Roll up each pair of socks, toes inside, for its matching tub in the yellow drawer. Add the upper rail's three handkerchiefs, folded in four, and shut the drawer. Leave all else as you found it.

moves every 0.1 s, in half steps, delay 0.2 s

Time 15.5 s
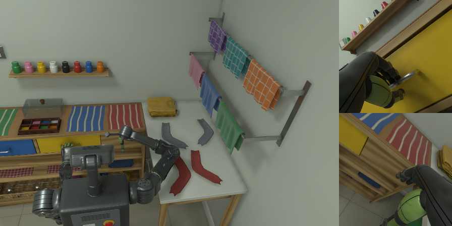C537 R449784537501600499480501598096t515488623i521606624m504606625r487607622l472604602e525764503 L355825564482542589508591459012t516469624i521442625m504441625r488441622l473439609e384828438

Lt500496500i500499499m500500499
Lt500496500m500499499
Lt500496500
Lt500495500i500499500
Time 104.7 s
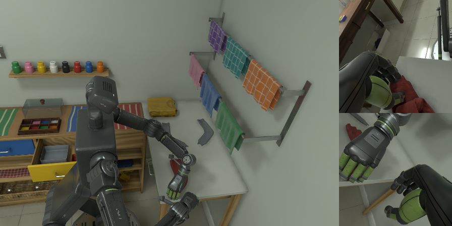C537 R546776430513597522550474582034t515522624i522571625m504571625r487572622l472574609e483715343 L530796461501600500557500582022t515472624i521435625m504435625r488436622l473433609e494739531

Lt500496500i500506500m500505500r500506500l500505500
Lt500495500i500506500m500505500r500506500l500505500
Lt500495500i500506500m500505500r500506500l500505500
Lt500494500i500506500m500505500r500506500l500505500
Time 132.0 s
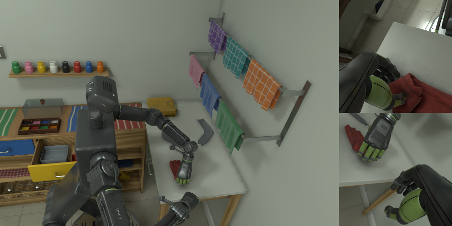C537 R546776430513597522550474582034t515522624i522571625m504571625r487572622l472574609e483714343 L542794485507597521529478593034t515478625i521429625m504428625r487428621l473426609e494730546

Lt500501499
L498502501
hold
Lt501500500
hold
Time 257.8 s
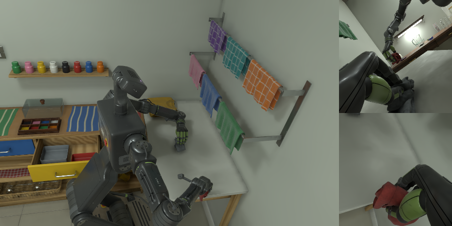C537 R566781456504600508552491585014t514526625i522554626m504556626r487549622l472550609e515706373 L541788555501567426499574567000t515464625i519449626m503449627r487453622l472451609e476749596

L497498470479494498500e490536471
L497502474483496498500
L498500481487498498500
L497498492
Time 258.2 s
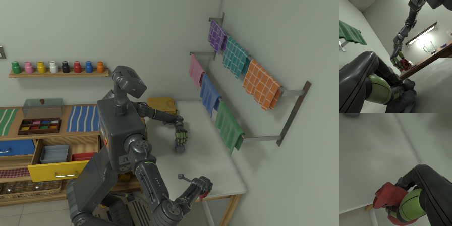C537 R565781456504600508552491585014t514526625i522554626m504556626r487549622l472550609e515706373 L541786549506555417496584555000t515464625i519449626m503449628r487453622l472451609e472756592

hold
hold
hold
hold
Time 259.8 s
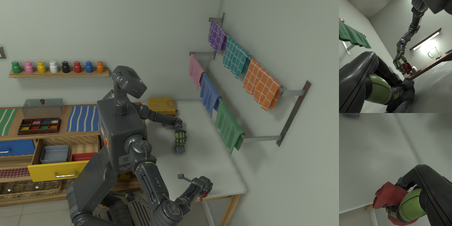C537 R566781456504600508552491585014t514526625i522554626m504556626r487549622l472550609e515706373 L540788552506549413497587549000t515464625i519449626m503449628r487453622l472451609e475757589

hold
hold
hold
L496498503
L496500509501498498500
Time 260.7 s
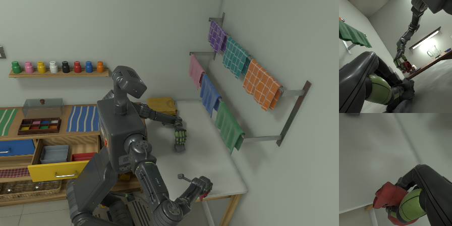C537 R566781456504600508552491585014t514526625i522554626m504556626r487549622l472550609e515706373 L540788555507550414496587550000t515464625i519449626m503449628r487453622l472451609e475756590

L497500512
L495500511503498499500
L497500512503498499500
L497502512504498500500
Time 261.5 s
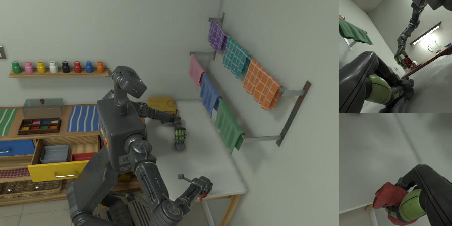C537 R566781456504600508552491585014t514526625i522554626m504556626r487549622l472550609e515706373 L540790560510554416494584553000t515464625i519449626m503449628r487453622l472451609e474755592

L496500505
hold
hold
hold
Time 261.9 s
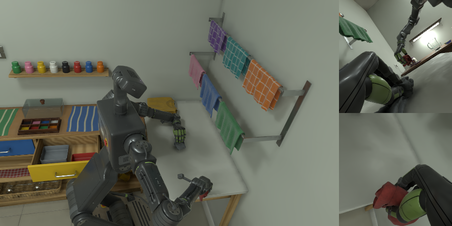C537 R566781456505600508552491585014t514526625i522554626m504556626r487549622l472550609e515706373 L539790561511556418493583555000t515464625i519449626m503449628r487453622l472451609e472755593

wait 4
L497498501502500501500t503477491i500514494
L497498501503498499500t502483495i501508497m501505496r500497500l500497500
L497498501503498499500t501494498i502496500m501497498r500492500l501494500
L497498501504498500500t501500500i502495500m501494498r500490500l500490501
L498498504506498501500t500504500i501490500m501491498r501492500l500492500
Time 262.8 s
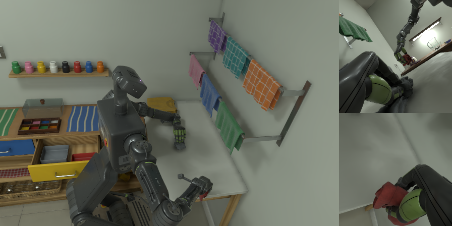C537 R566781456504600508552491585014t514526625i522554626m504556626r487549622l472550609e515706373 L540790561511557418493582556000t515464625i518448626m503449627r487452622l472450609e471755594

L496496503505498503500i501494498r501494500l500494500
L496496503506498501500t499506500i501494499m500494499r500494500l500494500
L496498503508500502500t500505500i500496500m500496500r500494500l500493500
L496498507513500502500t500504500r500495500
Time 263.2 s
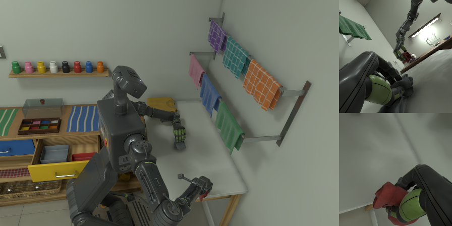C537 R566781456504600508552491585014t514526625i522554626m504556626r487549622l472550609e515706373 L540790561512560421491580559012t515466624i521439626m504439625r488441622l472440609e469755595

L497496512517500502500l500497500
L495496520523500502500e490476529
L495496524527502504500t500501500i500499500m500499500r500499500l500499500
L497496521530500503500t500501500l500499500
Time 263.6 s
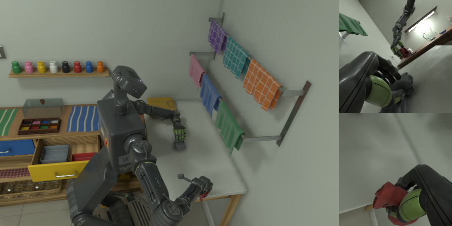C537 R566781456504600508552491585014t514526625i522554626m504556626r487549622l472550609e515706373 L539790563511567427490574567020t515471624i521435625m504436625r488435622l472433609e467754598

L497492514530498506500t500502500i500498500m500498500r500498500l500498500
L496476507530496506500t500502500
L497462501529494505500t500503500i500497500m500497500r500497500l500497500
L499462497528492502500
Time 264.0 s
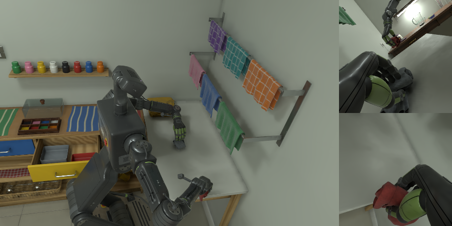C537 R566781456504600508552491585014t514526625i522554626m504556626r487549622l472550609e515706373 L539790567509582443487557581022t515472624i521434626m504434625r488434622l473432609e464748604

L499470497529494505500t500503500i500497500m500497500r500498500l500497500
L498480495529494505500
L500490491529494505500t500503500i500498500m500498500r500498500l500498500
L500496487528496507500t500502500
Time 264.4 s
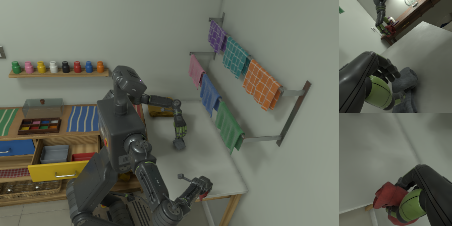C537 R565781456505600508552491585014t514526625i522554626m504556626r487549622l472550609e515706373 L539784568507593464481537591029t515475624i521431626m504431625r488431622l473429609e460741610

L502494481530496508500t500502500i500498500m500498500r500498500l500498500e517472506
L502496477530494508500r500498500e522472504
L502496474528494507500t500502500i500498500m500498500r500498500l500498500e524476501
L501498470528494507500m500499500
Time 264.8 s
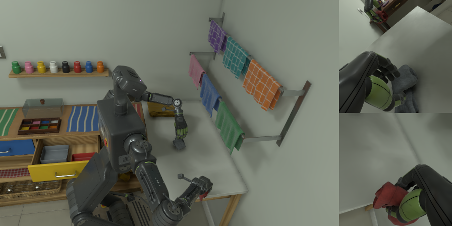C537 R566781456505600507552491585014t514526625i522554626m504556626r487549622l472550609e515706373 L539783566504599485476515596033t515477624i521429626m504429625r488429622l473427609e462736612

L503498466530494508500t500502500i500499500m500499500r500498500l500498500
L504498464529494510500m500499500r500499500
L505498462527494509500i500499500r500499500
L504498464525496508500t500501500m500499500
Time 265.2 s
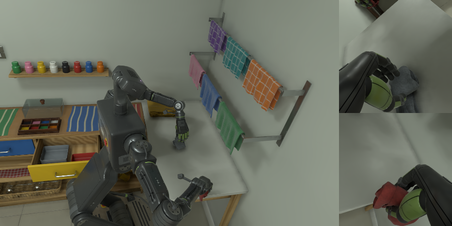C537 R566781456505600507552491585014t514526625i522554626m504556626r487549622l472550609e515706373 L540783560498600508471492595037t515479624i521427626m504427625r488427622l473425609e469731611

L503498466523496507500
L502498472519496507500
L501498480513498504500
L498498490
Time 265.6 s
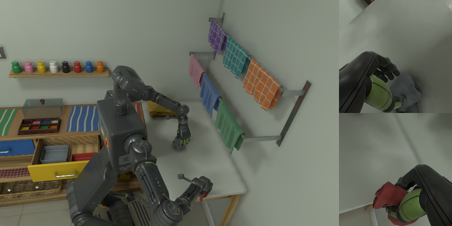C537 R566781456504600508552491585014t514526625i522554626m504556626r487549622l472550609e515706373 L541783553491596527469472591039t515480624i521426626m504426625r488426622l473424609e480728606

hold
hold
hold
hold
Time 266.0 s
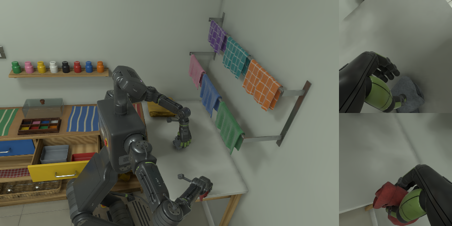C537 R566781456504600508552491585014t514526625i522554626m504556626r487549622l472550609e515706373 L541783551489594533469465588039t515480624i521426626m504426625r488426622l473424609e483727604

L500516504502494501500
L500536509504488502500
L499544511504486502500
L500538509502486501500
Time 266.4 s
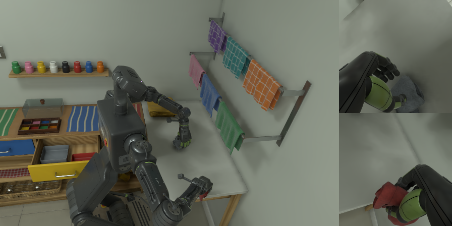C537 R566781456505600508552491585014t514526625i522554626m504556626r487549622l472550609e515706373 L541784551488594533467465588039t515480624i521426626m504426625r488426622l473424609e483728604

L500522504502492501500
L499506502
hold
hold
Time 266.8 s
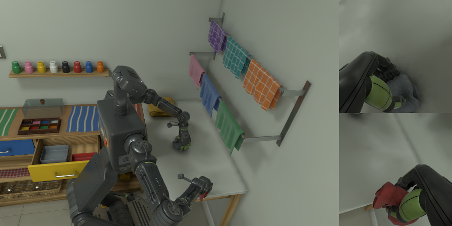C537 R566781456504600507552491585014t514526625i522554626m504556626r487549622l472550609e515706373 L542792553483593533460463584039t515480624i521426626m504426625r488426622l473424609e483732602

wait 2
L496500503
L496502503
L496502503
L496502503
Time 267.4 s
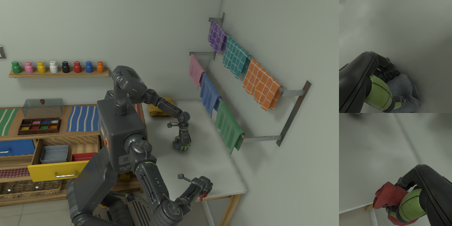C537 R566781456504600508552491585014t514526625i522554626m504556626r487549622l472550609e515706373 L542793553484593534460462584039t515480624i521426626m504426625r488426622l473424609e483732602

L496502503
L497502501
L497502501
L497502501
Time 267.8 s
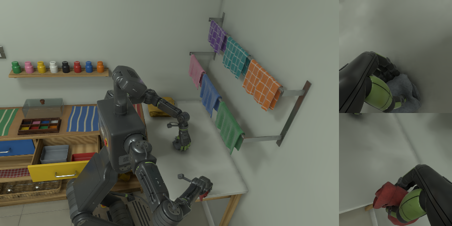C537 R566781456504600508552491585014t514526625i522554626m504556626r487549622l472550609e515706373 L541793553484593534460463584039t515480624i521426626m504426625r488426622l473424609e482732603

L496502503
L496502503
Lt501500500
L498502504
hold
L496502503i499499500
L496502503500498500500
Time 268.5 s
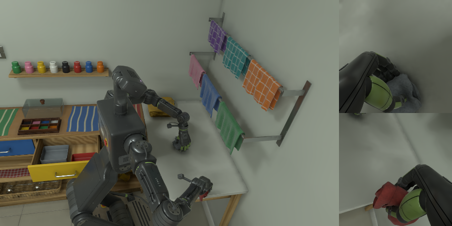C537 R566781456505600508552491585014t514526625i522554626m504556626r487549622l472550609e515706373 L542794553484593533460463584039t515480624i521427625m504426625r488426622l473424609e482732603

Li500498500
Li500498500
Lt500495500i500504500m500505500r500505500l500504500
hold
Lm500505500r500506500l500504500
L497500501t499496500i500504500m500505500r500506500l500504500
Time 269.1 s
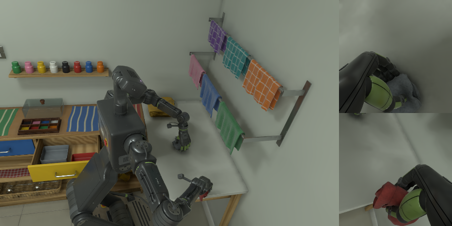C537 R566781456504600508552491585014t514526625i522554626m504556626r487549622l472550609e515706373 L541794553484593533459463584037t516480624i521427625m504427625r488427622l473425610e482732603

L497500501t499496500i500504500m500505500r500506500l500505500
L497502501t500495500i500504500m500505500r500506500l500505500
Lt500495500i500504500m500505500r500506500l500505500
Lt500495500i500504500m500505500r500506500l500506500
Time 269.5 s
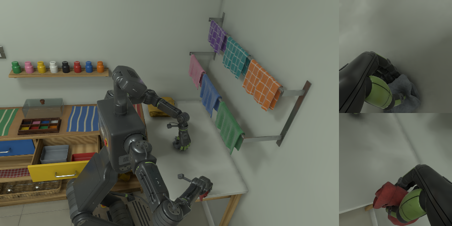C537 R566781456504600508552491585014t514526625i522554626m504556626r487549622l472550609e515706373 L541794553483593533459463583027t515475625i521433625m504434625r488435622l472431610e482732603

L496500503t500494500i500504500m500505500r500506500l500506500
L496502503t500494499i500505500m500506499r500506500l500506500
Lt500493499i500505500m500506499r500506499l500506500
Lt500492499i500505500m500506500r500506499l500506500
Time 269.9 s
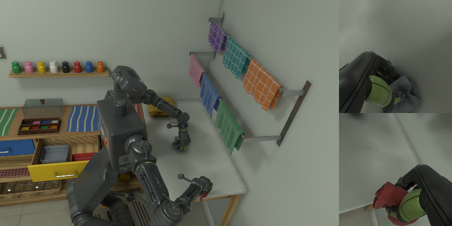C537 R566781456504600508552491585014t514526625i522554626m504556626r487549622l472550609e515706373 L541795554483593533459463583019t515472625i521437625m504439626r488442622l472438610e482733603

Lt500498500i500506500m500505500r500506500l500506500
Li500506499m500506499r500505500l500506500
L496502503t500498499i500507499m500507499r500505500l500506499
Li500507499m500507499
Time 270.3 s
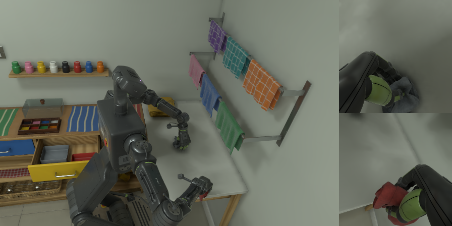C537 R566781456504600508552491585014t514526625i522554626m504556626r487549622l472550609e515706373 L541795554483593533459463583012t515470625i521442626m504444626r487448622l472445610e482733603

Lm500507499
Li500507499
Lt500492499i500504499m501503499
Lt501483496i499506497m501505497
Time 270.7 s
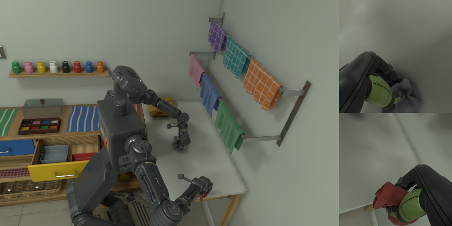C537 R566781456504600508552491585014t514526625i522554626m504556626r487549622l472550609e515706373 L541795554483593533459463583010t515473625i521447626m503449626r487453622l472451609e482733603

L499502502t502474493i498510496m501507496
Lt502471490i498512495m501508496
L497500501
Li500513495m501509496
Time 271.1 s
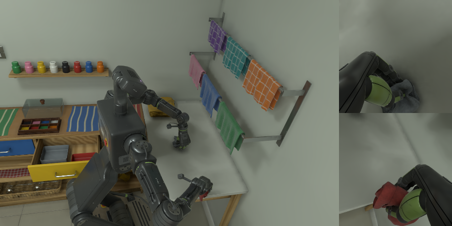C537 R566781456504600508552491585014t514526625i522554626m504556626r487549622l472550609e515706373 L541795554483593533459463583007t515471625i521449625m504450626r487453622l472451609e482733603

L497502501
Lt502473491
hold
Li497513494m501510495
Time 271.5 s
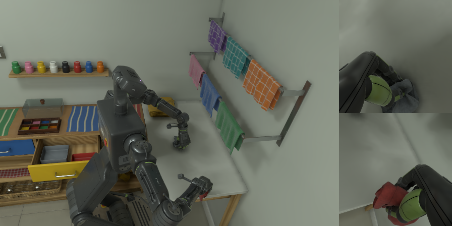C537 R566781456504600508552491585014t514526625i522554626m504556626r487549622l472550609e515706373 L541795554483593533459463583005t516470625i522449626m504450627r487453622l472451609e482733603

hold
Lt502472490
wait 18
L498496504495502497500
L498490504487502494500
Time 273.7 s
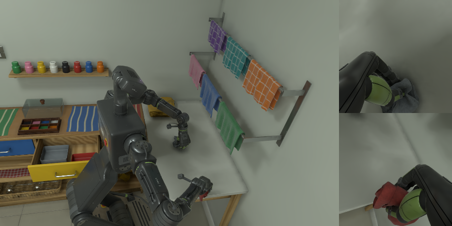C537 R566781456505600508552491585014t514526625i522554626m504556626r487549622l472550609e515706373 L541795554483593534459463583005t515470625i518449625m505450627r487453622l472451609e482733603

L496484503480502490500
L496480503473504487500i502514495
L496480505471504486500
L496478503473502487500
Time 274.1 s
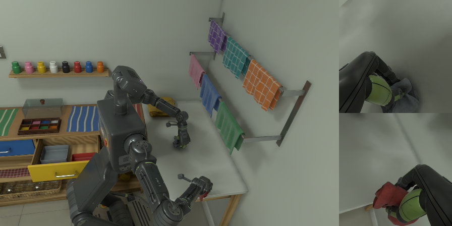C537 R566781456504600508552491585014t514526625i522554626m504556626r487549622l472550609e515706373 L541794554487596526459471587005t515469625i517449625m505450627r487453622l472451609e478733605

L496480500472502489500
L497482501470502488500
L498486504470500488500
L496488503472500489500
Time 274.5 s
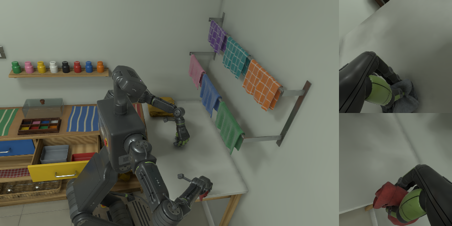C537 R566781456505600508552491585014t514526625i522554626m504556626r487549622l472550609e515706373 L541790553497600505460494592005t516469625i520449626m505449627r487452622l472451609e470736609

L496488500472502489500
L497488501473502487500
L497490501473502487500
L497490501472502489500
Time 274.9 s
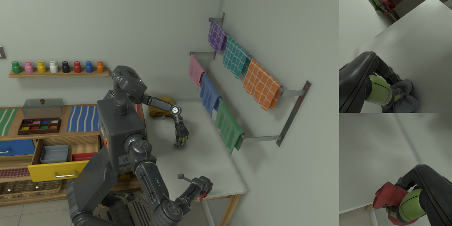C537 R566781456504600508552491585014t514526625i522554626m504556626r487549622l472550609e515706373 L541787552506599484462517591005t516469625i520449626m505449627r487452622l472451609e462740610

L497492501472504489500
L496494498472506489500
L497498496470506488500e491526487
L497498496469504490500
